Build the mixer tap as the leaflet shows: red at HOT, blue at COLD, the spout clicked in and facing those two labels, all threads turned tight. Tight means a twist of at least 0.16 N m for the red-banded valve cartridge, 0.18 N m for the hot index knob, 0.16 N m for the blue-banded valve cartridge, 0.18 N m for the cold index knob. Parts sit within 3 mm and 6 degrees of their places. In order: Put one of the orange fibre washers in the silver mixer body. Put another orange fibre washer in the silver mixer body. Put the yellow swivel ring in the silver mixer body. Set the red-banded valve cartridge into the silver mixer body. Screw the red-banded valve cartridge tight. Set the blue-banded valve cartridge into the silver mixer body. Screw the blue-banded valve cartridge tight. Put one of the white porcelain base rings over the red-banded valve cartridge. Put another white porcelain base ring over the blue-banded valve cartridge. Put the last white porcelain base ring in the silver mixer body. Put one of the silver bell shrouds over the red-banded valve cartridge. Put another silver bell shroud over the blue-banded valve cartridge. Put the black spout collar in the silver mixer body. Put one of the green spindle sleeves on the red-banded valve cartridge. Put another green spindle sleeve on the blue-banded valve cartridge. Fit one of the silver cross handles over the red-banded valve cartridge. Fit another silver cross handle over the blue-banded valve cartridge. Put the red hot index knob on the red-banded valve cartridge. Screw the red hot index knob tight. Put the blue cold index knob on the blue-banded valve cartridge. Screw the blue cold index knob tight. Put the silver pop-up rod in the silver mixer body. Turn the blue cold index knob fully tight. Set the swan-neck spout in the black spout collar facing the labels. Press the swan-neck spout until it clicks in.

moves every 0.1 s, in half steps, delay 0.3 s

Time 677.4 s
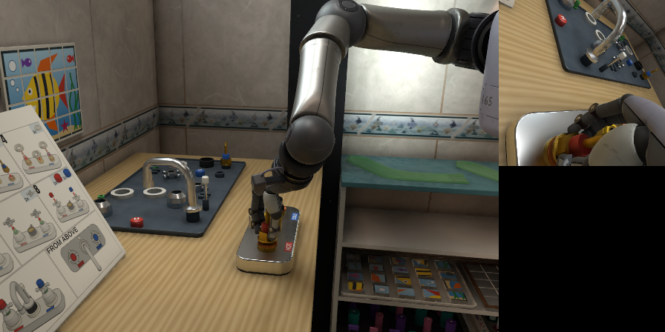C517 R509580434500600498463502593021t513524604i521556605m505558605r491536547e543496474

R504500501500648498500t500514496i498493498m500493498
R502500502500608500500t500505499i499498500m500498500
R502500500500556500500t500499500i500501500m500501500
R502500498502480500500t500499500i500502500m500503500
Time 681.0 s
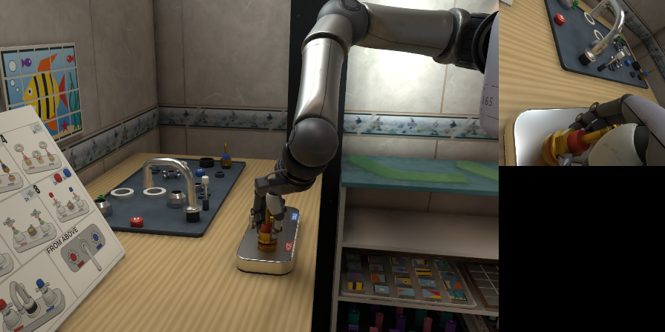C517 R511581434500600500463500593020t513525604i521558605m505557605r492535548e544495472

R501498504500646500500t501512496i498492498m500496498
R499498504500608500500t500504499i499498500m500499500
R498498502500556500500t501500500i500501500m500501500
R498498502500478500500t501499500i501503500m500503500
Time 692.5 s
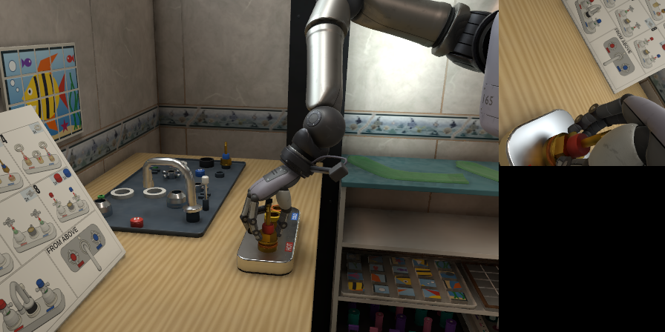C517 R510581435501600499400500492022t512522604i520556606m506556605r492534552e545484490

R511498494502656498500
R509498494500656498500
R507498495500656498500r500501499
R505498495500656498500
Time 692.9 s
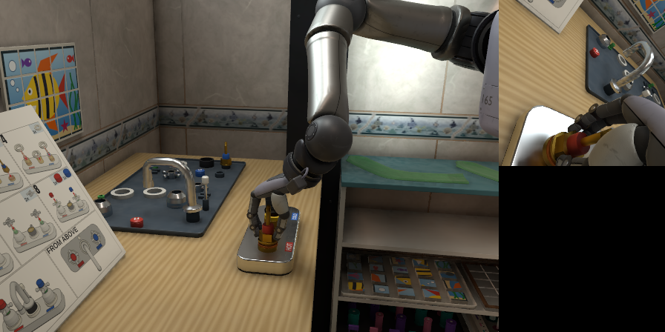C517 R510581435499600499428500569022t513523604i521557606m506557605r492534550e544491476

R504498497500656498500
R502498498500656498500t502518494r500501499
R502498498500632500500t501510497i499493498m500495498
R500498498500586500500t500501500i500501500m500500501r500499500
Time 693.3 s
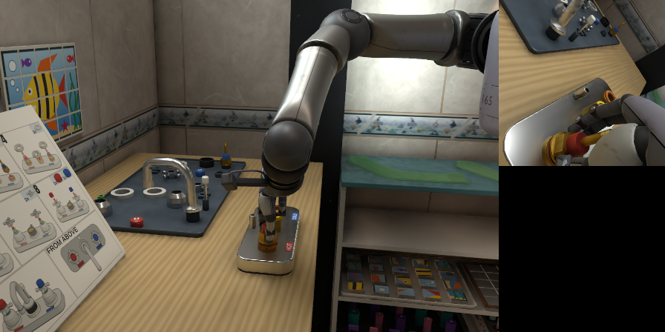C517 R510581435500600500504500600022t513522604i521557606m505557605r492534548e544502467

R500498498500518500500t500499500i500502500m500502500r500499501
R500500498500444500500t500498500i500503500m500503500
R502500500500390502500t500497500i500504500m500504500
R504500499500360502500t500493500i500508500m500507500r500500502
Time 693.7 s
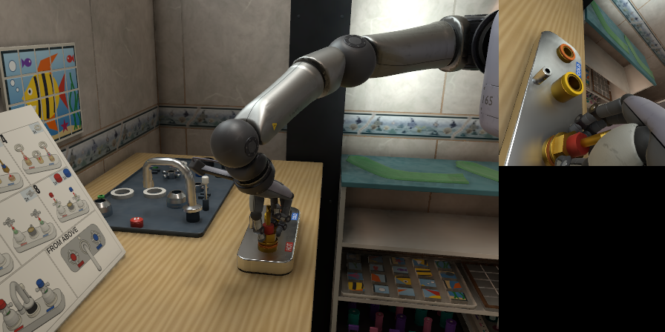C517 R510581435500600500570500571023t513521604i521557606m506557605r492535548e546512462

R506498501500348500500t500492500i499509499m500507500r500500504
R508498499500346500500i499505500r500499505
R510496498500344500500t500497500i499501500r500500504
R510498498500344500500i500499500r500500503
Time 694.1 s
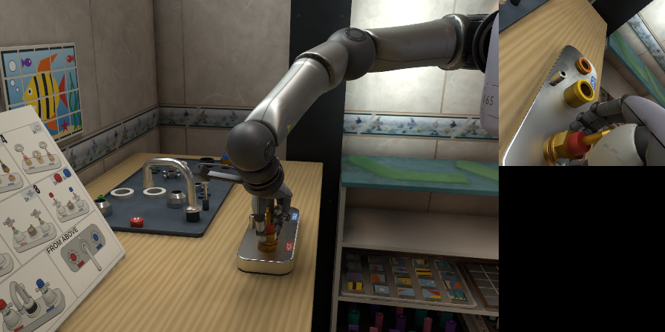C517 R510581434500600500536500593032t513518605i521563606m506562606r492534549e545507464

R512498498500344500500
R512498498500344500500
R510498500500346500500e505448584
R509498502500346500500e509456592
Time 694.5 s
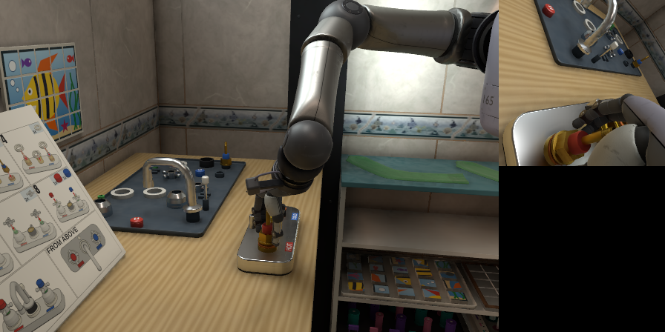C517 R510581434500600499454500589043t513512605i520567606m506567605r492534554e544495471

R505500505500346500500t500502500i500499500m500499500e511466596
R501498504500344500500t500509499i500496499m500496499r500500499
R496500503500368500500t500508500i500492500m500492500r500500501
R492498499500414500500t500511500i500488500m500488500r500500501
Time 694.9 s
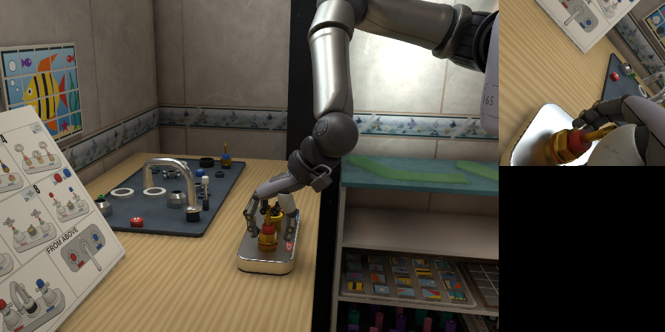C517 R511581434500600499403500524043t513512605i520567606m506567605r492534555e544486484

R491498496t500504500i500498500m500498500r500500501
R497500494500486500500t501508498i499498499m500497498r500500498
R499498494t501511496i499497498m500497497
R499498496t501508497i499498499m500498498r500500497
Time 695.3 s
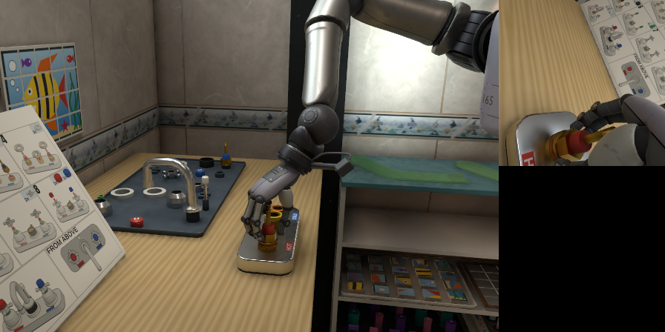C517 R511581435500600500412500452027t513520604i520560606m505560606r492534555e546482495

R499498496500526500500t501509497i500498499m500497499
R502496498500572500500t501510497i500497499m500496499r500500498e494512479
R506496499500616500500t501513496i500496499r500500498
R510496498500644500500r500500498
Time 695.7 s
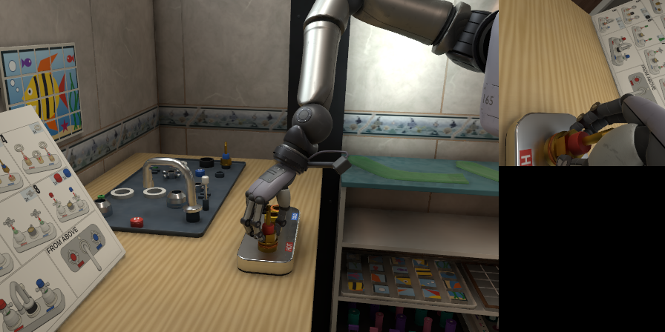C517 R510581435501600500415500447023t513523603i519558604m505559604r492534553e547481495

R509496496502654500500t503516496i499492499m500493499r500500498
R511496494502658500500r500500498
R511496494502658500500i499491498m499492498r500500498
R509498494502658500500t503517495i498490498m499491498r500501498
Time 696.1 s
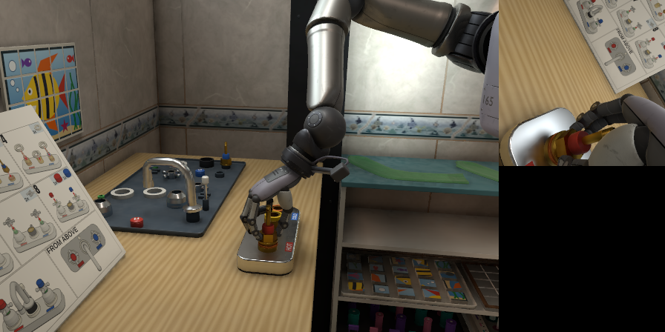C517 R511581435501600499400501491022t512524603i520558604m505558604r492534551e545484489

R507498495502658500500m500491497
R505498495502658500500t503516495
R504498497502658498500
R502498500500656498500i499489497r500501499
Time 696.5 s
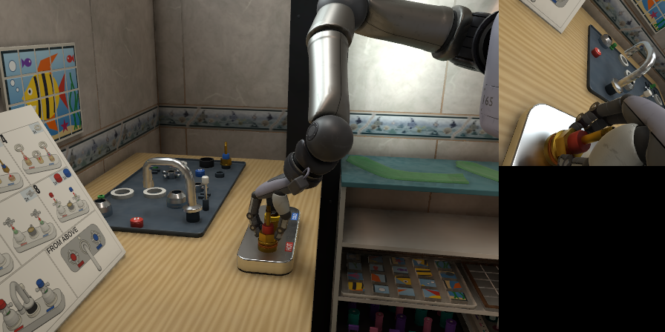C517 R511581434500600499427501568021t512525604i520558605m505557605r492534548e544490476

R502498500500656498500
R500498502500654500500
R500498502502630500500t501509498i499495499m500497499
R498498502502584500500t500501500i499501500m500501500r500499501
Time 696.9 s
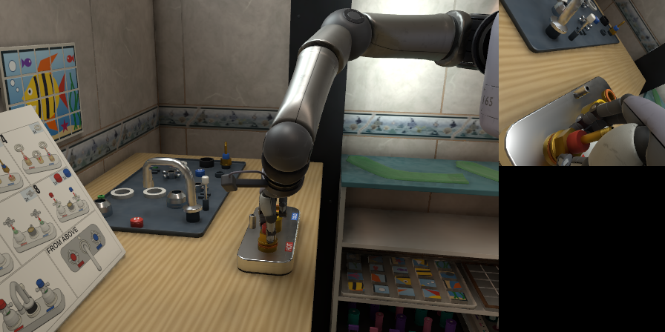C517 R511581434500600500505500600021t513524604i520558605m505557605r492535547e545502466

R498498502500516500500t500499500i499502500m500502500
R500498502500444502500t501498499i500504500m500503500
R502500502498390502500t501498499i500504500m500504500
R504500501500358502500t501492500i500508500m500508500r500500502
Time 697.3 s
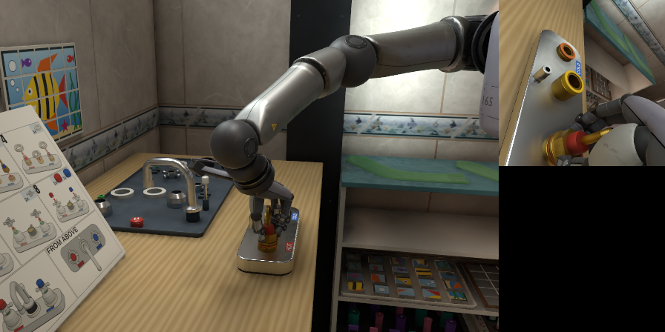C517 R510581434501600500570500571022t512522604i521557605m505556605r492535547e546512461

R506498501500348500500i500506500m500509500r500499504
R508498499500344500500m500505500r500499505
R508496499500344500500t499497500r500499505
R510498498500344500500
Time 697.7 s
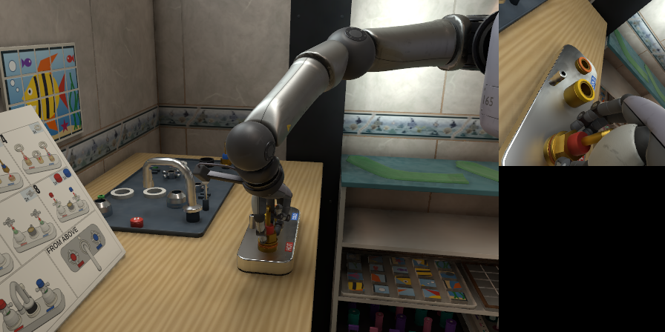C517 R510582434500600500536501593031t513519604i520563605m506562605r492535548e545507464

R512498498500344500500r500500502
R509498496502346500500e501442573
R510498498502346500500
R513498506500346500500
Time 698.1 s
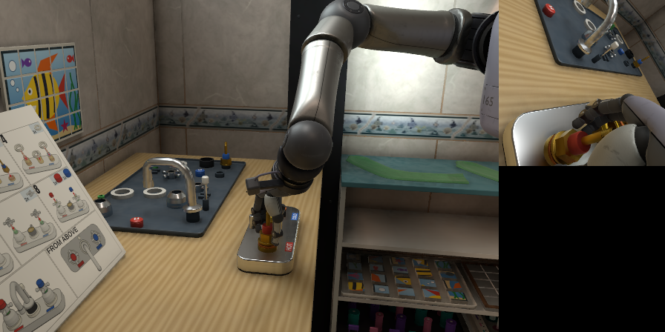C517 R510581434500600499454500589042t513513604i520567605m506567605r492533554e544495471

R509500506500344500500t500501500i499499500
R496500501500344500500t501507500i499497500m500497500
R489500496500368500500t500503500i500497500
R489498496500414500500t500504500i500498500m500498500
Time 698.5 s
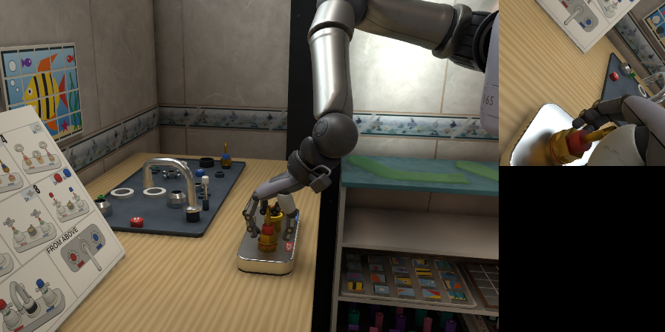C517 R511581434500600500403500524042t512513604i520567605m506567605r492534555e544486483

Rt501511498i500494499m500495499r500501498
Rt500502500i500499500m500499500r500500501
R500498498t500507499i500496500m500496500r500500499
Rt499495501i500502501m500501501r500500501
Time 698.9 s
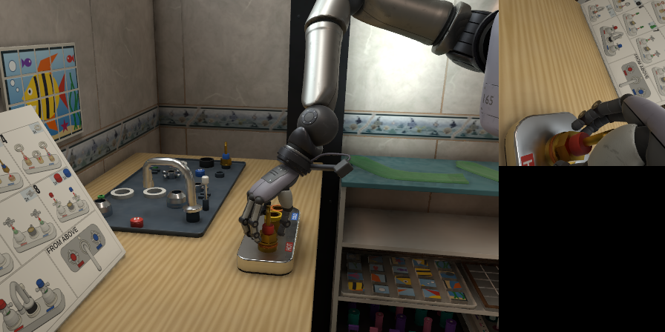C517 R510581435500600500412500452035t513517604i520564605m505564605r492534555e546481493

Rt499496501i500497501m500498501r500500501
Rt500497500i500496500m500496500
Ri500494500m500495500
Ri500495500m500495500
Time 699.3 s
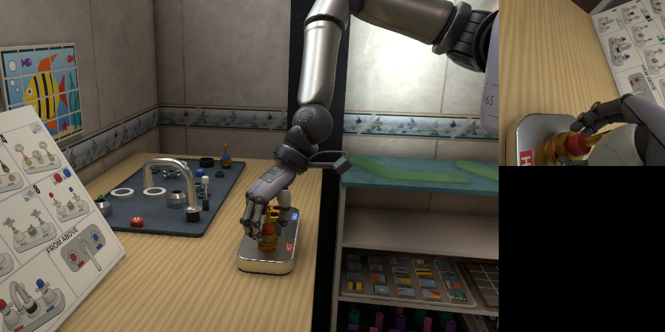C517 R510581435500600500415500447029t513520604i520561605m505561605r492534554e547481494

Rt500501500i500499500m499500500
Rt500506499i500497499m500499499r500500499
R502498500500508500500t501513498i499494498m500496498r500500498
R504498501500546500500t501511498i499495498r500500497e496510491
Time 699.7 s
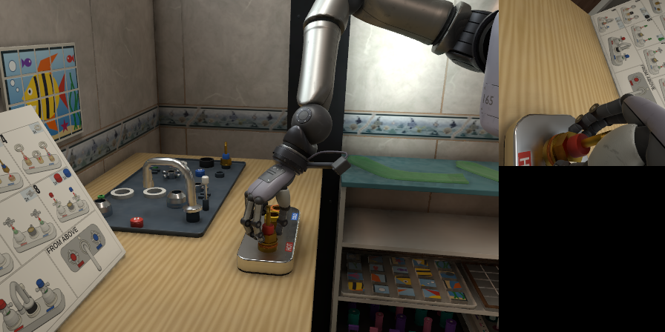C517 R510581435500600500415500447027t513517604i520556606m505557605r492534556e547481494

R507498503500592500500t500508498m500497499
R509498502500630500500t500509498i499494498m500496499r500500498
R513498502502648500500t501511497i499493498r500500498
R514498497502654500500t501512497i499492498m500494498r500500498e488538415
R514498497502656500500t502513497i499491498m499493498r500500498
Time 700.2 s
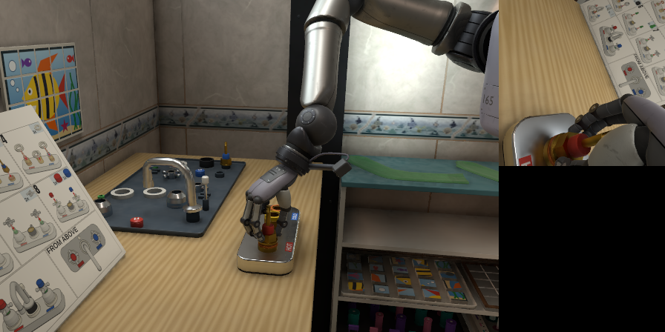C517 R510581435501600499407500464023t513520604i520556605m505556604r492534553e546482493

R513498496502656500500t502514496i498490497m499492497r500500498
R511498496502656500500t502514496i498489497m499491497r500500498
R509498496502654498500t501514496m500491496r500501498
R508498497500654498500t500514496
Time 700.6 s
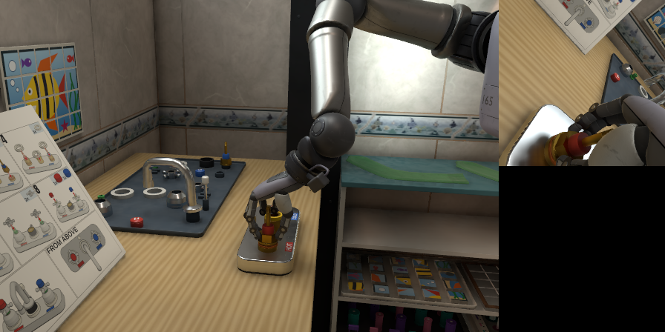C517 R510581434500600499410500543022t513522604i521557605m505557605r492534550e544487480

R506498497500656498500
R504498499500656498500r500501499
R502498500500656498500
R500498502500648500500t499511497i498492498m500494498
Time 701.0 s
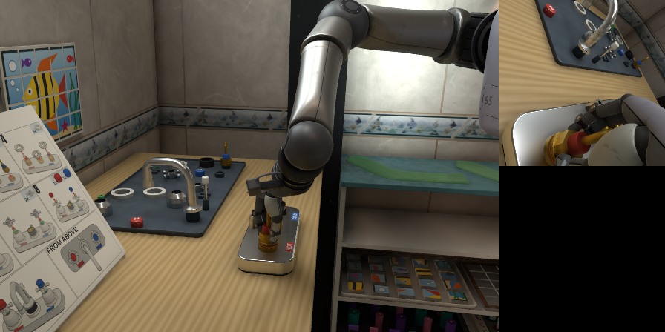C517 R511581434500600500473500596022t514522604i521556605m505556604r492535548e544497469

R500498500500610500500t500504499i499498499m500498499
R498498500500556500500t501500500i500501500m500501500r500499501
R500498500500478500500t501499500i500503500m500503500
R500498500500414502500t501498500i500504500m500503500
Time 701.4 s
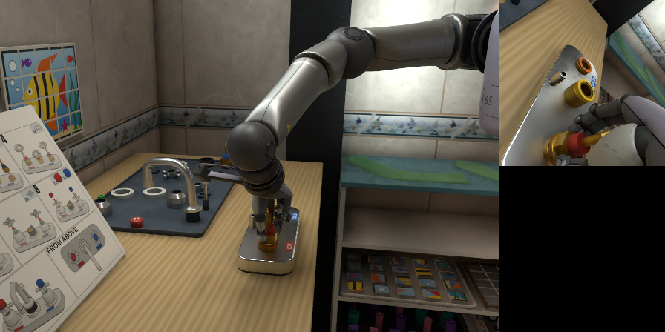C517 R510582434500600500553500585022t514521604i521556605m505556604r492536547e546509463

R502500500500372502500t500496500i500505500m500504500
R506500501500352500500t499492500i500508500m500507500r500499503
R508500501500346500500t498494500r500499505
R508498499500344500500i499504500m500505501r500499505
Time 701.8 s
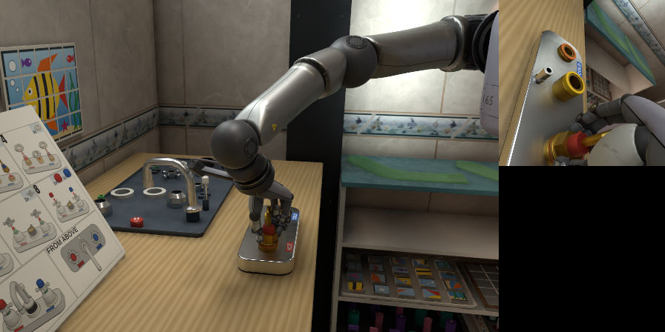C517 R510581434500600500560500580027t515519604i521559605m506558604r492535548e546511462

R510498498500344500500r500500504
R509498496500346500500
R512498498500346500500
R512498498500346500500r500500501
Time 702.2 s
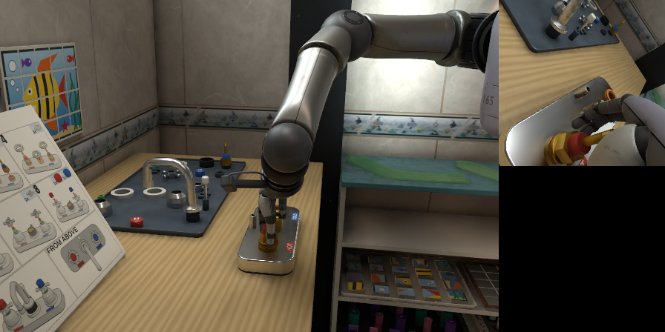C517 R510582434500600500484500599041t513513604i520566605m506565605r492533553e544499468

R510498500500344500500
R507498503500344500500t500504501i500496500m500496500
R503498506500344500500t500505500i500498500m500497499e513468593
R499498506500352500500t500503500i500497500m500497500
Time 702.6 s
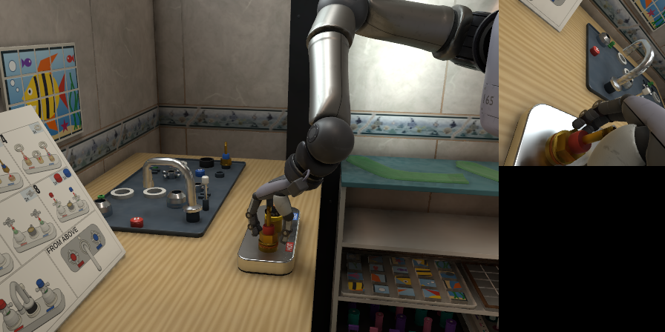C517 R511582434500600499415500553042t513512604i520567605m506566605r492534555e544488478

R494498501500392500500t500509500i500490500m500490500
R491498496500438500500t500503500i500498500m500498500
R493500493500474500500t501509498i500496499m500496498r500501498
Rt501514496i499494498m499495497r500500497
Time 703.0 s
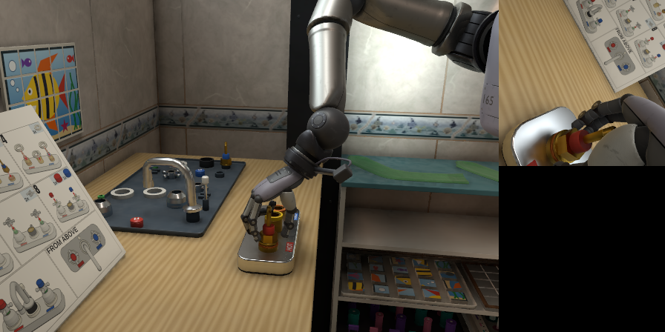C517 R511582435500600500404500472035t513516604i520564605m506564605r492534555e546482491

R499498496t501519494i499489497m499490497
R500498498500508500500r500500498
R500498500500548500500i499491498r500500498
R504498501500594500500r500500498e492514467
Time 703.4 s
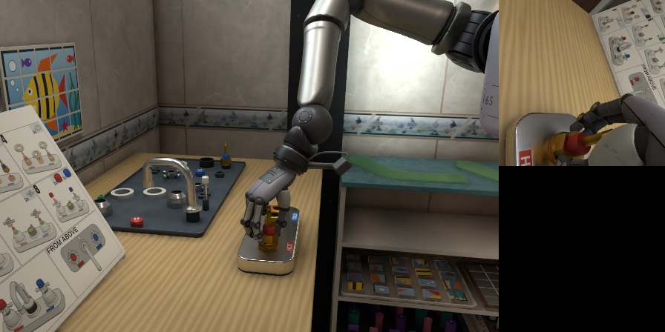C517 R510582435500600500415500447024t513522604i520559605m505558604r492534554e547481494

R508498501500632500500m500494498r500500498
R510498500502650500500r500500498
R512498498502654500500
R513498496502656500500t503517495m500493498r500501498
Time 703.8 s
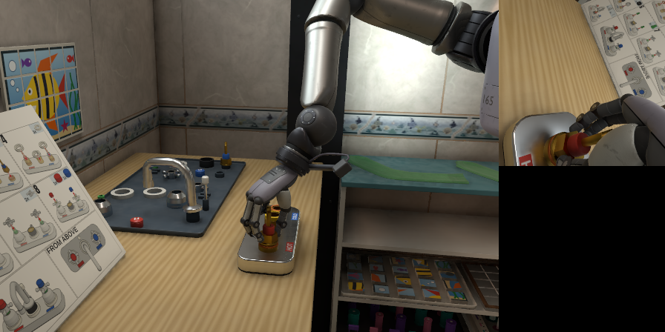C517 R510582435501600499407500463022t512522604i520558605m505556604r492534551e546482492

R511498494502654500500
R509498494502656500500
R507498495502654498500
R506498497500656498500i499490498m499492497r500501499
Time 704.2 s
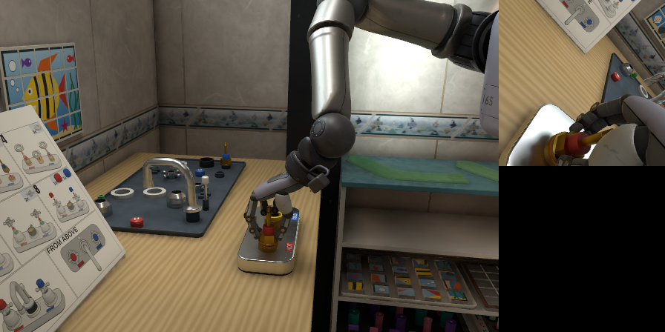C517 R511582435500600499410500543022t512523604i520558605m505557604r492534549e544487479

R504498497500654498500
R502498500500656500500
R500498502500656500500
R500498502500648500500t500512496i499492498m500494498
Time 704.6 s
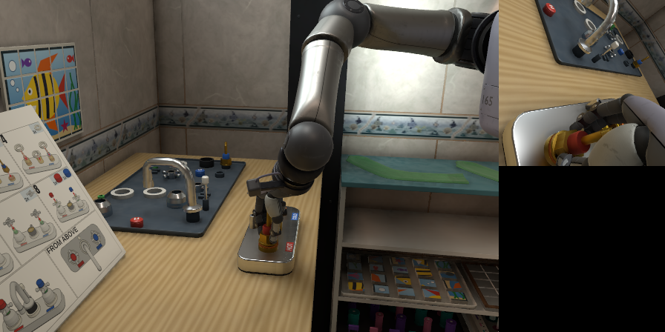C517 R511582434500600500473500596022t514524604i520559605m505558605r492535548e544497468

R498498502500608500500t500504499i500498500m500498500
R498498502500554500500t501500500i500501500m500501500
R498498500500478500500t501499500i500503500m500503500
R500500500500414500500t501498500i500504500m500504500
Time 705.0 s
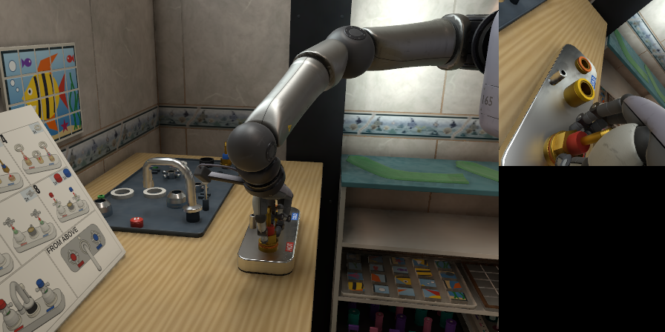C517 R510582434500600500554500584022t514523604i520559605m505557604r492536547e546509463

R502500502500372500500t500497500i500505500m500505500
R504500501500352500500t499492500i500506500m500506500r500499504
R508498501500346500500i500504500
R508498499500344500500r500499505
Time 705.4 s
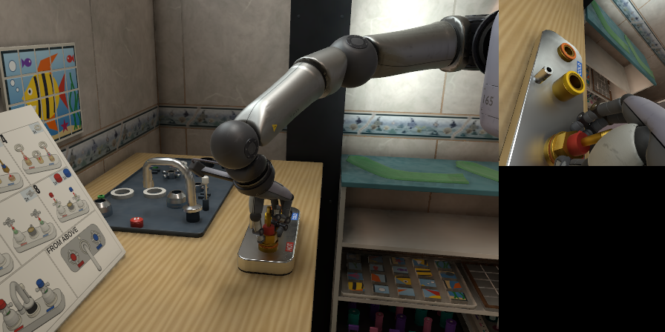C517 R510582434500600500561500580028t514521604i520561605m505560605r492536547e546511462

R510498498500344500500r500499505
R512498498500346500500
R511498496500346500500t500499500m500501500
R509498496500346500500r500500501
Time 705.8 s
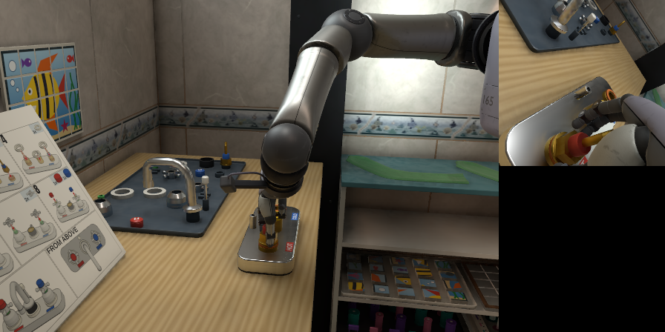C517 R510582434500600500484500599040t513514604i520567605m505566605r492535551e544499467

R511498502500344500500
R514498508500344500500t500503500i500496500m500497500e510458598
R503500506500344500500t500504500i499498500m500499500
R490500500500352500500t500510499i499495500m500496500r500500499
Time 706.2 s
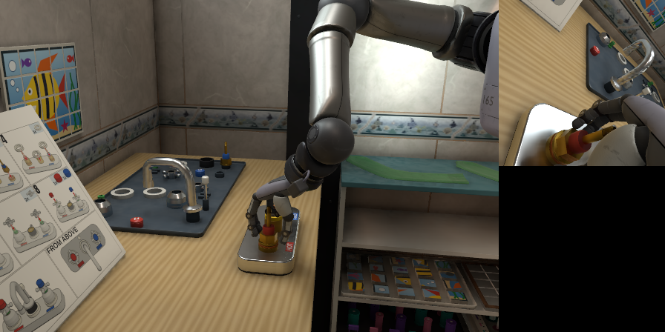C517 R511582434500600500415500553042t513513604i520567605m505566605r492534555e544488477

R487498496500392500500t500501500i500499500m500500501r500500501
R489498496500438500500t500507499i500495499m500496499r500500499
R497498496t500497501i501500500m500499500r500500501
Ri500501500
